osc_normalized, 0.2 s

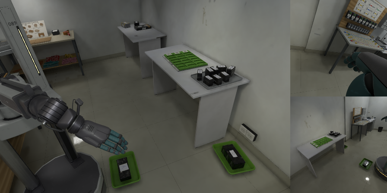R 650 182 1070, -1 24 -97, 90 43 9, 93, tips 15 -28 112, 21 121 108, 4 123 112, -13 123 108, -29 117 86. Base. Camera 1090 -15 1587, -60 56 -57, 71 70 -8

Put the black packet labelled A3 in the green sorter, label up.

[-0.003, 0.000, 0.002, 0.000, 0.000, 0.000, -1.00, 0.000, 0.000, 0.000, 0.000, 0.000, 0.000, 0.000, 0.000, 0.000, 0.000, 0.000, 0.000, 0.000, 0.000, 0.000, -0.309, 0.148, -0.054]
